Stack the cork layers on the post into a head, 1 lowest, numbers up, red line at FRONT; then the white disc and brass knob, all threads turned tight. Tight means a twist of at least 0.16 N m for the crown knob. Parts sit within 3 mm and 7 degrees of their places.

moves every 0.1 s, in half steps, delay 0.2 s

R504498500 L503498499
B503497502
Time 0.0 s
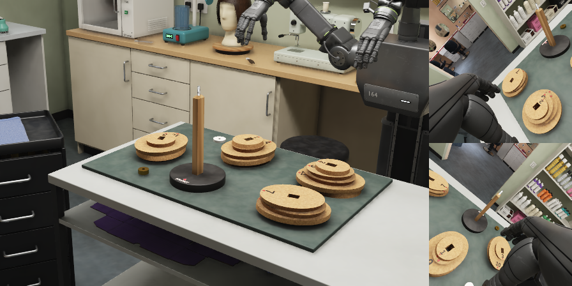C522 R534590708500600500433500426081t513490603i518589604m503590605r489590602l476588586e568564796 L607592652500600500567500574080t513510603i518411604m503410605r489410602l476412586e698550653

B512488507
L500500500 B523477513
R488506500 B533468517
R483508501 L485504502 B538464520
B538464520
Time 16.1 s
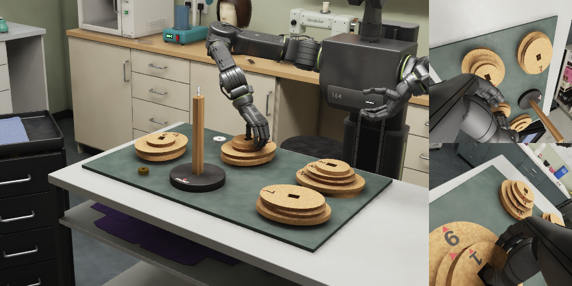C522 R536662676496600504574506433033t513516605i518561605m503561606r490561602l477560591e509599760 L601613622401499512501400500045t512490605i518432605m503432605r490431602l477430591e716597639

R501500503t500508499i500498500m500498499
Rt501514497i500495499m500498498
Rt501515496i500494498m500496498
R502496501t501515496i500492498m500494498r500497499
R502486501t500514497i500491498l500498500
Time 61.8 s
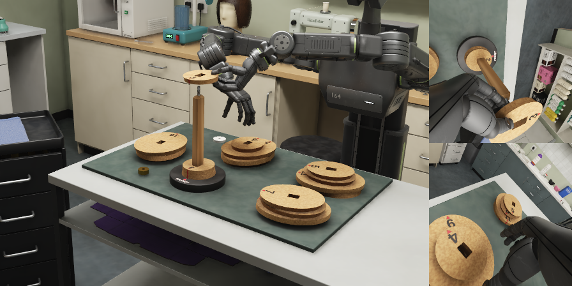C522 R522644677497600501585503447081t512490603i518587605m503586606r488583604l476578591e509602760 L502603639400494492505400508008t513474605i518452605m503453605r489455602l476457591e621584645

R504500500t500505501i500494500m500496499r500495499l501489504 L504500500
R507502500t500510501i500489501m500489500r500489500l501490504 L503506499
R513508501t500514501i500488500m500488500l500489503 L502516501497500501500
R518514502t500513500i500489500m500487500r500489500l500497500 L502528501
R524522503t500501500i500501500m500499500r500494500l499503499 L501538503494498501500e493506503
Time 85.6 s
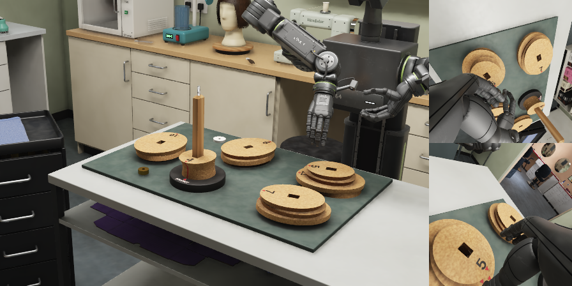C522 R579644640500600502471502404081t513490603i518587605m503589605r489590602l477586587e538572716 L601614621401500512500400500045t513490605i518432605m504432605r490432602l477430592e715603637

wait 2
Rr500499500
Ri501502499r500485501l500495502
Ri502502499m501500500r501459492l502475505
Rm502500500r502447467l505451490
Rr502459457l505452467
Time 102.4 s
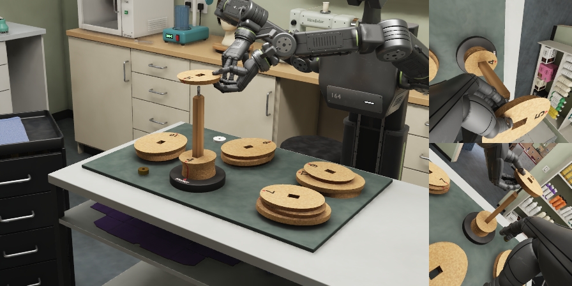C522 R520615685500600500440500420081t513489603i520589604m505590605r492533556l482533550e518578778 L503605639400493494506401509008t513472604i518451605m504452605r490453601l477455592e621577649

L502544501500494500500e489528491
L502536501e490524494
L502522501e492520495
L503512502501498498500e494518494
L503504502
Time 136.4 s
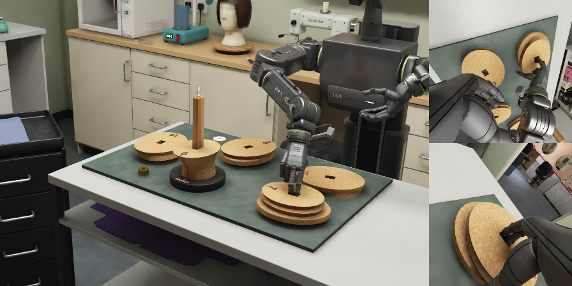C522 R557665602500600502471502404077t513489603i518586605m503571606r492533556l482533550e544609696 L601614622401500513500400500045t513490604i518432605m503432605r490431602l477430592e715604637

Rm500486496
Rm500486496
hold
hold
Rm500489497
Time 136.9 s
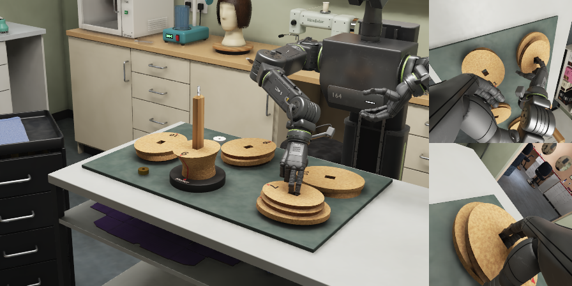C522 R557665602500600501471501404073t513489603i518582606m503566605r492533556l482533550e544609696 L601614622401500513500400500045t513490604i518432605m503432605r490431602l477430592e715604637

R500496504i502508498
R500490504501498498500
R499478509501496498500 L498498503
R496462518500488500500e483478513 L496502502500502500500
R492446535497476501500m500491498e460464534 L489510495499508502500
R486430560497460501500i502510497 L476528485498520503500
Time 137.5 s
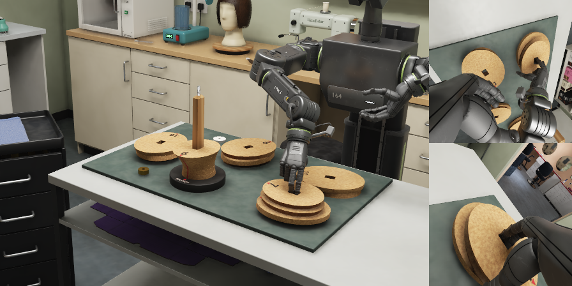C522 R557663602500600502473502404071t513489603i518581607m503565605r492533556l482533550e542607697 L601614621401500513500400500045t513490604i518432605m503432605r490431602l477430592e715603637

R480422584497444501500m500492498 L454548471496534502500
R476416603496430500500 L428572460495550504500
R473414615497422498500 L405586452494564506500
R471414618495418497500 L385588454495572508500e329526431
R472420612497422498500i503510497 L377576466495570511500
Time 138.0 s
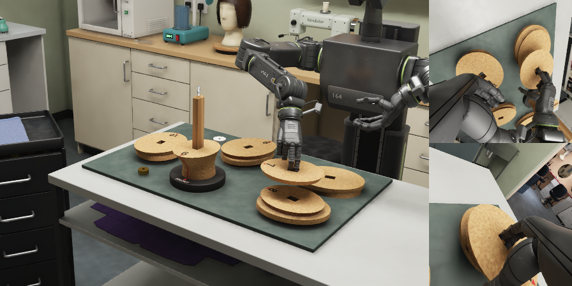C522 R554650615499600499505500400072t513489603i518581607m503565605r492533556l482533550e526601713 L593622617406499533502400502045t513490604i518432605m503432605r490431602l477430592e702605629

R476432598497430498500 L385558480495562511500
R483446579497446498500 L405540493498548511500
R489462555498464499500 L436522500499530506500
R496478533501478498500 L465510504500516504500
L485504502
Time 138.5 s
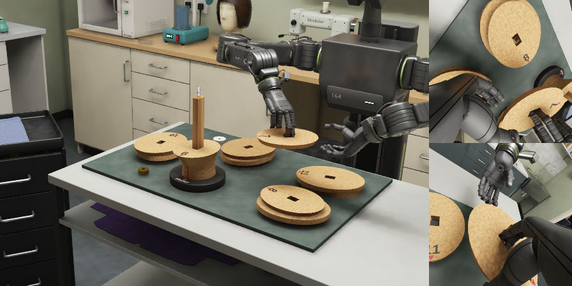C522 R548636635501600496551496414072t513489603i518581607m503565605r492533556l482533550e516602727 L571636612430495571509400502045t513490604i518432605m503432605r490431602l477430592e670611621

L494500501500502500500
L499500502
R501498503500500500500
hold
hold
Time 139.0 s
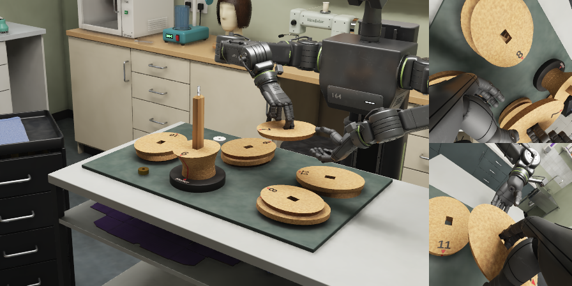C522 R548635637502600497555497417072t513489603i518581607m503565605r492533556l482533550e516602728 L569636612432495573509400501045t513490604i518432605m503432605r490431602l477430592e666611621

hold
hold
R502498501 L503498502
hold
hold
R502500501
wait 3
L495498508t500498500i500502500m500502500r500502500
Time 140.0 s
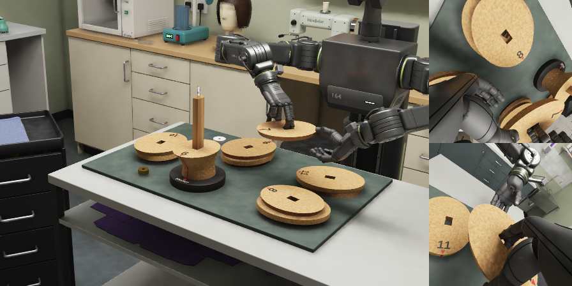C522 R548635637502600497555497416072t513489603i518581607m503565605r492533556l482533550e516602728 L569636612432495573509400501045t513490604i518432605m503432605r490431602l477430592e667611621

L488498516t500494500i500505500m500505500r500505500l500503500
L476498530i500505500
L468498539501500498500i500505500m500505500r500505500
L466498543t500496500i500505500m500505500r500504500l500503500
Ri503511496m500493498 L468496539i500505500m500505500r500504500
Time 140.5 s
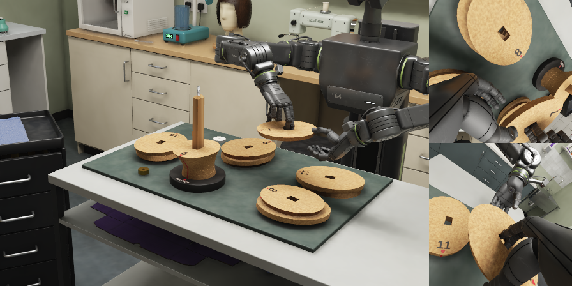C522 R548635637502600497555497416072t513489603i518581607m503565605r492533556l482533550e516602728 L565636616432495573509400501034t513484604i518437605m503438605r490437602l477433592e665611621

L478498528t500497500i500505500m500505500r500504500l500503500
Ri503510497m500492499 L487498518t499497500i500505500m500505500r500504500l500503500
Lt499497500i500505500m500505500r500504500
Lt500497500i500505500m500505500r500504500l500503500
Lt500496500i500505500m500505500r500504500l500503500
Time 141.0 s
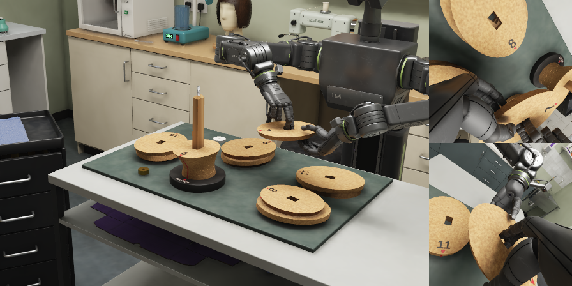C522 R548635637502600497555497416073t513489603i518582606m504566606r492533556l482533550e516602728 L562636620432495573509400501022t512480604i518445605m503445605r490443602l477437592e663611621

Rm499491498 Lt500496500i500505500m500505500r500504500l500503500
Lt500496500i500505500m500505500r500504500l500504500
Lt500496500i500506500m500505500r500504500l500504500
Lt500496500m500505500r500504500l500504500
Lt500499500i500502499m500501499r500505500l500506500
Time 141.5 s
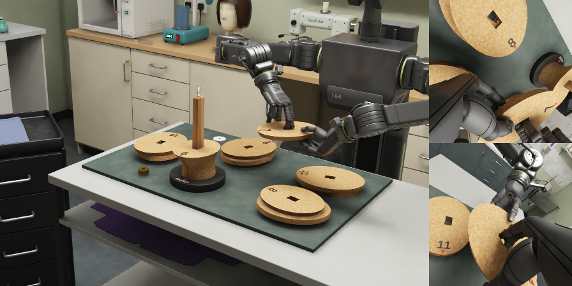C522 R548635637502600497555497416073t513489603i518582606m503566606r492533556l482533550e516602728 L561636620432495573509400501011t513476604i518451606m503452606r490448602l477442592e663611621

Lt500495499i500504499m500501499r500509500l500510500
Lt501489496i499506497m501502498l500512499
Lt501486495i499508497m501504498
Lr500502499
R502498504500502500500i502507498m500493498 Lt501486496i500509497m500504499r501503499l500502500
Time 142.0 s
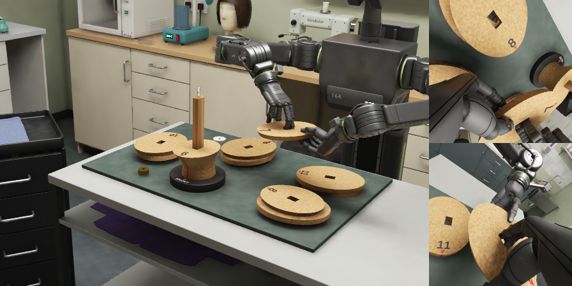C522 R548635637502600497555497416073t513489603i518583606m503566606r492533556l482533550e516602728 L561636620432495573509400501009t513474604i517452605m504453605r489455603l477455592e663611621

R501498510500510500500i501502499m500498499
R501498517500520500500t500499500i500501500m500501500
R500500523499528502500t500498500i500502500m500501500e491480530
R500500526500532500500t500498499m500501500
R501500522500526500500t500497499m500499500
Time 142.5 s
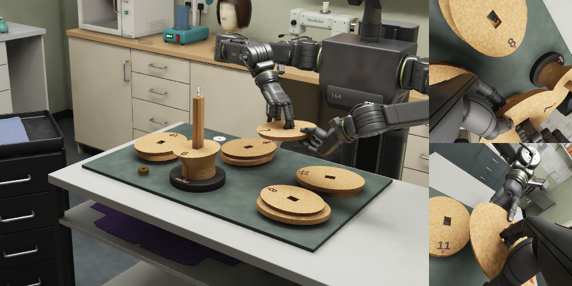C522 R548635639501600497546497411078t513488603i518584606m503572606r492533556l482533550e515601730 L561636620432495573509400501008t514474604i518452606m503453605r490456603l477457592e663611621

R499498516500518500500i500502499m500502499
Rt500499500i501504499m500508499
Rt500502501i502506498m501514498
Rt500503501i502506498m501517498
Rt500503501i502504499m501514498
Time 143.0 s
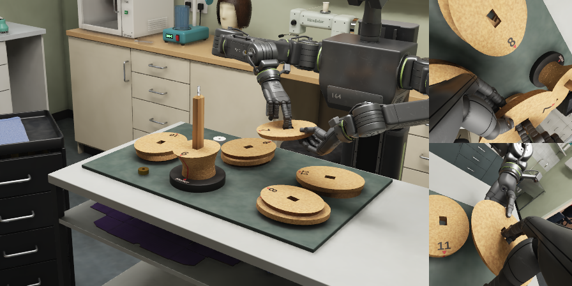C522 R548635641501600497537497407081t513486602i518587605m504583606r492533556l482533550e514599734 L561636620432495573508400501008t514474604i518452606m503453605r490456603l477457592e663611621

Ri502503499m501504500
Rm501500500
Ri501500500m501498500
R502496501i499498501
R501492503m500498500
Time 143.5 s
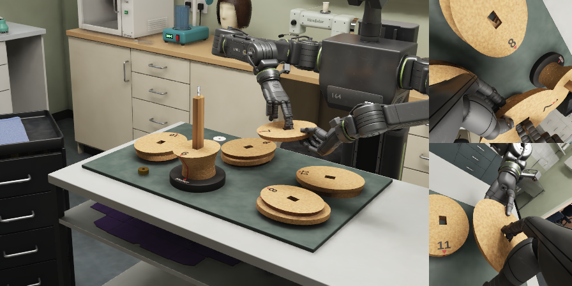C522 R548635641501600497537497407081t513489603i521591603m506592605r492533556l482533550e514598734 L561636620432495573508400501008t514474604i518452606m503454605r490456603l477457592e663611621

R501482503 Lt499486496r500503498
R500472504
R497462508500504500500
R492456516500510500500
R479456537500522500500 L500496504
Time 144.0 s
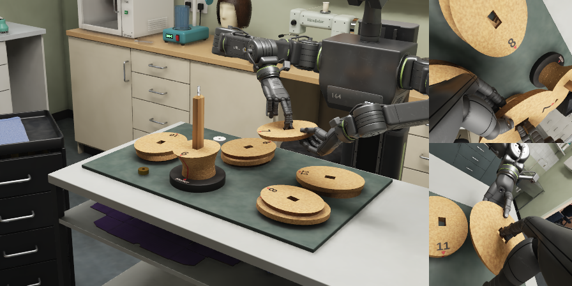C522 R548630641501600497536497407081t513489603i520589604m506590605r492533556l482533550e514597734 L561636620432495573508400501008t513474605i518452606m503454605r489456602l477457592e663611621

R467458560500536500500 L494490506502498501500
R450462587502554501500e485470588 L481476512501492503500
R438466607503568499500e486470609 L463456517499484502500
R428468623503578499500 L439432526499476502500
R424468629503584499500 L419408532499468502500e465442511
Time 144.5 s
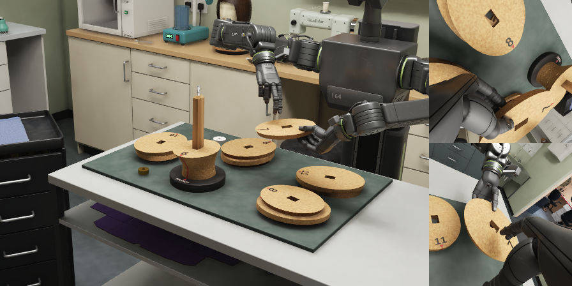C522 R539622655500600497505497400081t513489603i520589604m506590605r492533556l482533550e512592748 L558632621428494570509400501008t513474605i518452606m503454605r489456602l477457592e662610621

R422470628503584499500e504486611 L403392538501460503500e450424516
R424470625503582499500e512478605 L395382540500456504500e439412526
R435474608503572499500e519472590 L389378541500454504500
R449478589504558500500e520472569 L388378543500454504500
R465486560503540499500e516478546 L385390544500454504500
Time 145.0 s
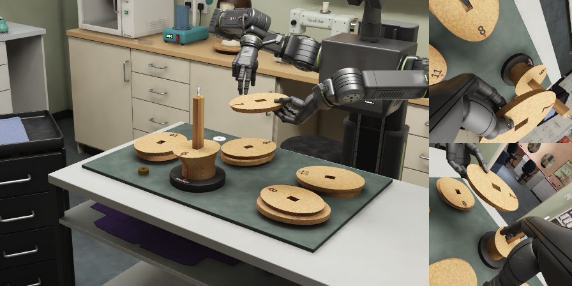C522 R525617677500600498456498410081t513489603i520589604m506590605r492533556l482533550e513588771 L539613627414494551510401504008t513474605i518452606m503454605r489456602l477457592e653595625

R479492537503524499500e512482526 L383410544500454504500
L383446544500454504500
L389478541500458504500
L407504536498464503500
L429518526498474503500
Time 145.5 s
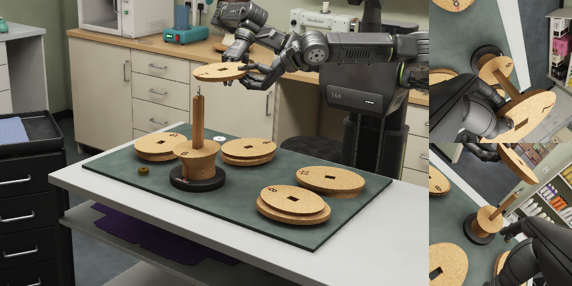C522 R520616685500600499440500420081t513489603i520589604m506590605r492533556l482533550e515585777 L515598634403492523510401507008t513474605i518453606m503454605r489456602l477457592e634579638

L456518517499482502500
hold
L493504503
hold
hold
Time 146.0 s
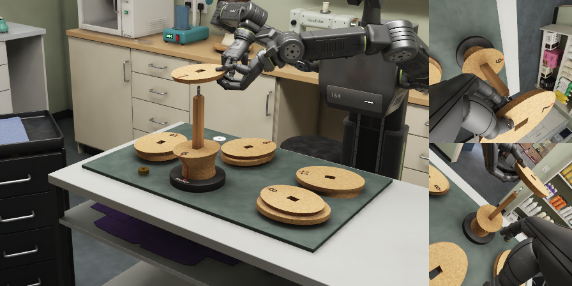C522 R520616685500600500440500420081t513489603i520589604m506590605r492533556l482533550e515585777 L505600637401491511510401509008t513474605i518453606m503454605r489456602l477457592e625577646

hold
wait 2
R504498500 Lt498485495m500502499
L507498500
hold
R504498500
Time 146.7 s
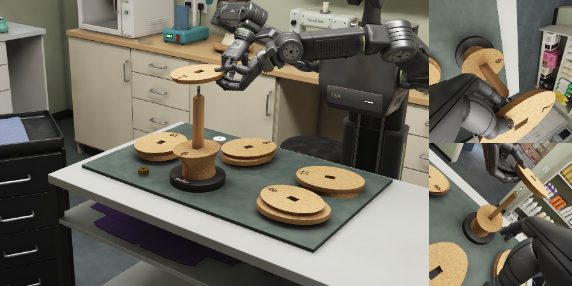C522 R520616685500600500440500420081t513489603i520589604m506590605r492533556l482533550e515585777 L504601637401491510510401509008t513474605i518453606m503454605r489456602l477457592e624577646

hold
hold
hold
Le499522487
Le499536478
Le499548471
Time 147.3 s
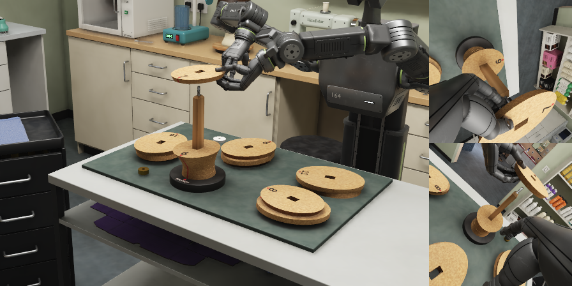C522 R520616685500600500440500420081t513489603i520589604m506590605r492533556l482533550e515585777 L505601637401491511510401509008t513474604i518453606m503453605r489456602l477457592e625577646

Le497556470
Le495556473
R504498500
hold
hold
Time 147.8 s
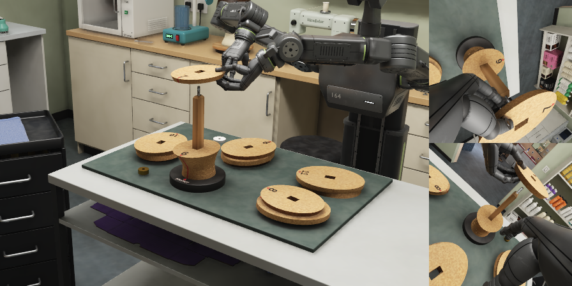C522 R520616685500600500440500420081t513489603i520589604m506590605r492533556l482533550e515585777 L505601637401491511510401509008t513474604i518453606m503453605r489456602l477457592e625586641

hold
L504498500499500502500
hold
hold
L503504502499498502500
L502512501501496503500
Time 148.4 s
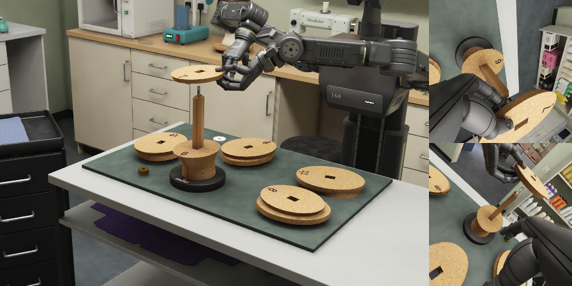C522 R520616685500600500440500420081t513489603i520589604m506590605r492533556l482533550e515585777 L505601637401491510510401509008t513474604i518453606m503453605r489456602l477457592e625587640

L502526501500494504500
L502536501500494504500
L502548501498494503500
L502552501498494503500
L502550501
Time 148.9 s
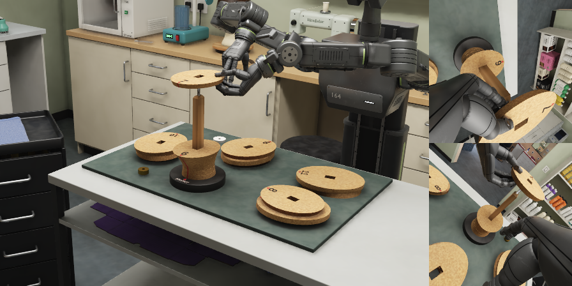C522 R520616685500600500440500420081t513489603i520589604m506590605r492533556l482533550e515585777 L504606637401489507512401510008t513474604i518452606m503453605r489456602l477457592e625587640

L503540502
L504528500
L504516500
hold
hold
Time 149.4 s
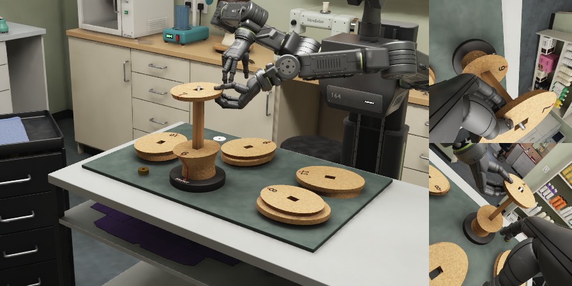C522 R520616685500600500440500420081t513489603i520589604m506590605r492533556l482533550e515585777 L504614637401488505513401511008t513474604i518453606m503453605r489456602l477457592e625589640

hold
hold
L503498502t500486495e499518494
Le499536487
Le498546485
Le498552485
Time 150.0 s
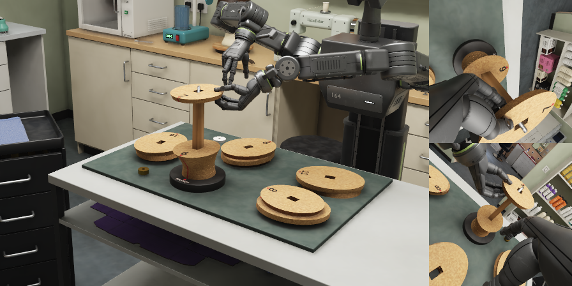C522 R520616685500600500440500420081t513489603i520589604m506590605r492533556l482533550e515585777 L504614637401488505512401511008t513474604i518452606m503453605r489456602l477457592e625591639

Le496548488
L504498500
hold
hold
hold
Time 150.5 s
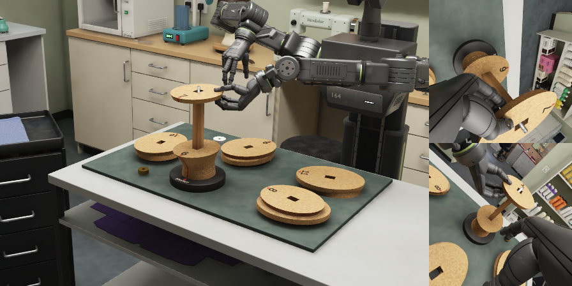C522 R520616685500600500440500420081t513489603i520589604m506590605r492533556l482533550e515585777 L504614637401488505512401511008t513474604i518452606m503453605r489456602l477457592e625598637

hold
Lt500491498i499505498m500501500r501502499
R503496499 L503500499t500498500i500501500m500501500r500501500
L502500501t500501500i500499500m500499500r500499500l500499500
L502502501t500501500i500498500m500498500r500498500l500498500
L501508503t500501500i500498500m500497500r500497500l500497500
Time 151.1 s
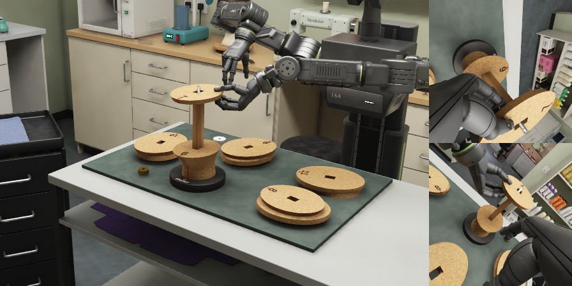C522 R520615685500600500440500420081t513489603i520589604m506590605r492533556l482533550e515585777 L504615637401488505513401511011t513476605i518451606m503453606r489455602l477457592e625598637

R503498502 L502518501t500502500i500497500m500497500r500497500l500496500
Re503494499 L502538501t500507499i500490499m500490499r500490500l500491500
L502558501t500511499i500486499m500487499r500485500l500481500
L504580500t500514500i500484500m500484500r500481500l499482501
L507594500500500496500t500509500m500488500
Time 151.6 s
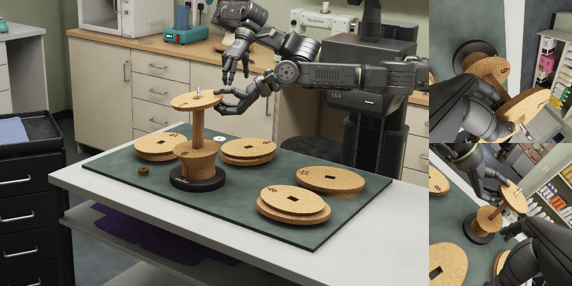C522 R520615685500600500440500420081t513489603i520589604m506590605r492533556l482533550e515584777 L504620637401488505513401511026t513482604i518442605m503444605r490446602l476447592e624601636

L510596499500500488500t500503500r500492500l501492500
L513586501500500477500l501495499
L515564502501500465500l501496499
L520546503501500453500
R504500498 L530526505501500453500
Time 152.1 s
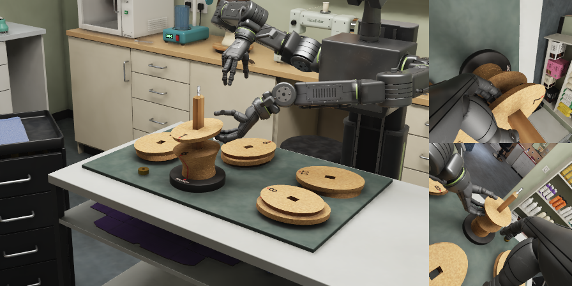C522 R520615685500600500440500420081t513489603i520589604m506590605r492533556l482533550e515584777 L505638637400498505502401511045t513490604i518431606m503432605r489432602l477431592e623607636

R506504490e503488488 L544514502500500458500
R515512469e503478469 L568504497502500471500
R523520444 L589492490
R535530411 L614480479503498495500
R544542384 L633470468502496504500e623462440
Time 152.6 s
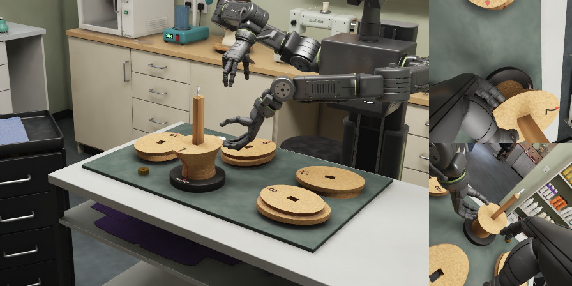C522 R521617681500600500440500420081t513489603i520589604m506590605r492533556l482533550e516581773 L514642637403523505477403510045t513489604i518431606m503431605r489432602l477430592e625603635

R550550364500500500500 L649462461504494509500
R555554352e527478340 L659456458503494511500
R558556347500500500500e536490334 L662452455504496512500
R559558346e541512332 L664452456504496512500
R557558345 L665452455504496512500
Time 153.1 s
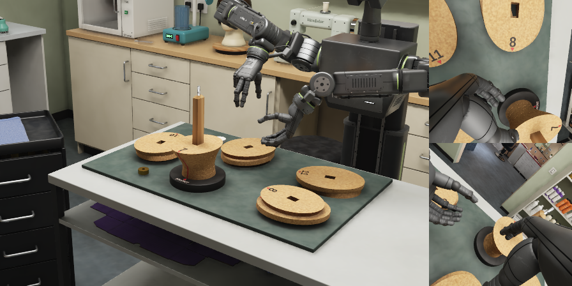C522 R530626655500600501440501420081t513489603i520589604m506590605r492533556l482533550e519575746 L542635629402519502482402508045t513489604i518431606m503431605r489432602l477430592e654596624

R557558345 L664452456504496512500
R557558345498500499500 L662452455504496512500
R556558346 L662450455504496512500
R555556352e596566362 L662450455504496512500
R552552365 L662452455504496512500
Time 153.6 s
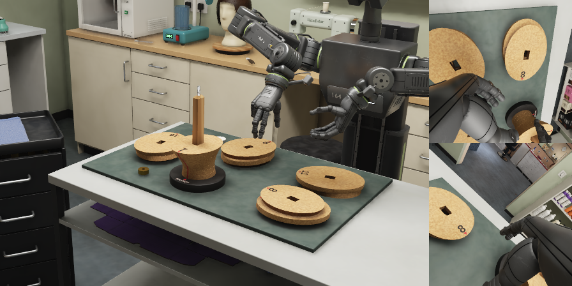C522 R541638624501600502440502420081t513489603i520589604m506590605r492533556l482533550e531583714 L575626619401511499489401504045t513489604i518431606m503431605r489432602l477430592e689599625

R543542390 L660452456503496514500
R530530418 L653454459503496514500
R517518450e550550454 L633458465503496511500
Re526536474 L607466472502496508500
L573476482501498506500
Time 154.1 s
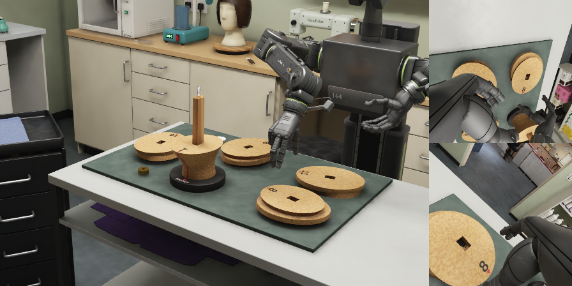C522 R550646602501600502440502420081t513489603i520589604m506590605r492533556l482533550e548595696 L606617610400503496497400501045t513489604i518431606m503431605r489432602l477430592e717607638

L544484490
R499500502 L521490497501500503500
hold
hold
hold
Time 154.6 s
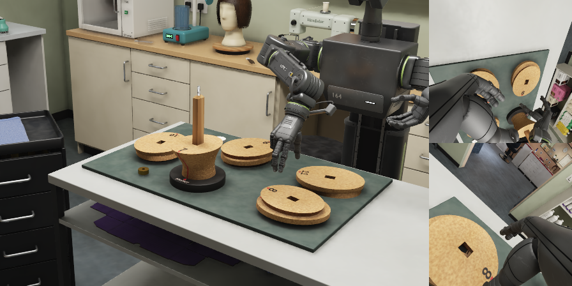C522 R550647601501600501440502420081t513489603i520589604m506590605r492533556l482533550e549597695 L616614607400500495500400500045t513489604i518431606m503431605r489432602l477430592e723609643

hold
hold
hold
R500498504 L498498503
R496498507 L497498505
L496498507
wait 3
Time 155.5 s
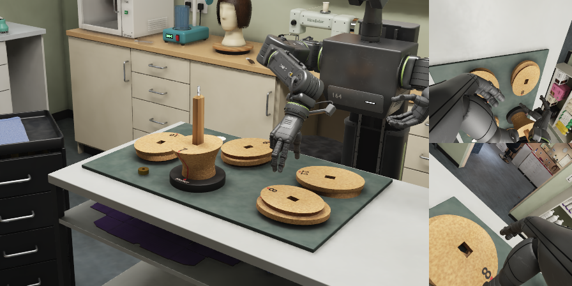C522 R549647601501600501440501420081t513489603i520589604m506590605r492533556l482533550e549597695 L615613608400500495500400500045t513489604i518431606m503431605r489432602l477430592e723609643

R502500504
R507508504
R516518505
R531538507e500534493
R542556508e500554488
R551572509e502566489
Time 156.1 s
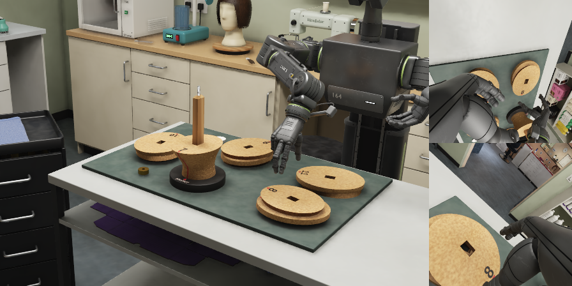C522 R552651602501600501440501420081t513489603i520589604m506590605r492533556l482533550e549599695 L615614608400500495500400500045t513489604i518431606m503431605r489432602l477430592e723609643

R551578509e505576489 L499498502
R542574508e506572490
R529562506
R516548505
R507534504e507534497
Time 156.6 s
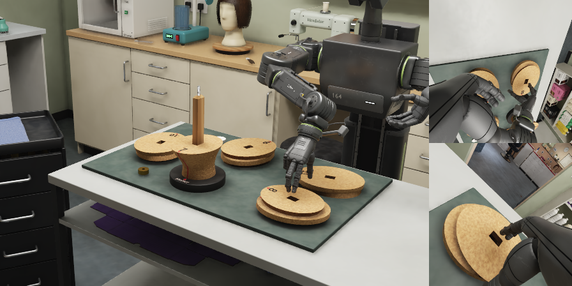C522 R561665602501600501440501420081t513489603i520589604m506590605r492533556l482533550e549612693 L615613608400500495500400500045t513489604i518431606m503431605r489432602l477430592e723609643

R502520504e505530496
Re503522499 Le498500499
hold
hold
R500500504
